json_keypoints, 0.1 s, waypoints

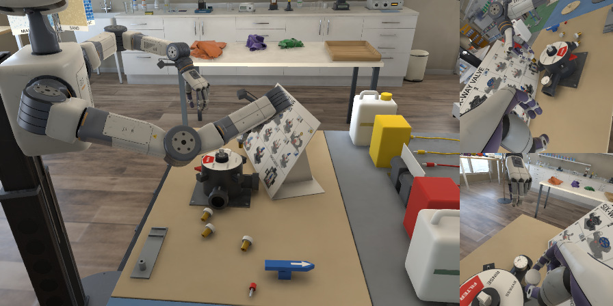R 603 -15 996, -43 10 -90, 17 98 3, 13, tips 15 28 124, 15 66 125, 6 45 63, -10 43 56, -22 42 51. L 480 243 1024, 0 0 -100, -57 82 0, 35, tips 15 -22 124, 23 -71 125, 7 -72 125, -10 -40 66, -21 -40 59. Base. Camera 358 -1137 1552, 16 87 -47, 98 -19 -2
{"right": {"points": [654.5, -27.7, 1103.9, 600.3, -31.6, 995.7, 606.0, 0.7, 996.7], "thumb": [15.0, 27.5, 124.2], "index": [15.2, 66.1, 125.5], "middle": [6.4, 44.7, 62.8], "ring": [-10.0, 43.3, 56.2], "little": [-22.0, 41.8, 50.7]}, "left": {"points": [480.1, 242.7, 1143.6, 464.3, 265.3, 1023.6, 495.6, 220.4, 1023.5], "thumb": [15.2, -21.8, 123.9], "index": [23.5, -71.2, 125.4], "middle": [6.6, -71.8, 125.0], "ring": [-9.8, -40.3, 66.1], "little": [-21.0, -39.6, 59.3]}, "base": [0.0, 0.0, 0.000]}

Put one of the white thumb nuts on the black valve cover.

{"right": {"points": [655.2, -28.7, 1084.1, 602.0, -26.0, 976.1, 605.5, -6.3, 976.7], "thumb": [16.2, 42.4, 120.2], "index": [17.2, 51.4, 121.5], "middle": [6.3, 44.7, 62.7], "ring": [-10.1, 43.5, 56.2], "little": [-21.2, 40.6, 52.1]}, "left": {"points": [479.9, 242.1, 1143.8, 464.1, 264.7, 1023.8, 495.4, 219.9, 1023.8], "thumb": [15.0, -21.8, 123.9], "index": [23.5, -71.8, 125.9], "ring": [-9.8, -40.4, 66.2], "little": [-20.7, -39.6, 59.3]}, "base": [0.0, 0.1, 0.000]}
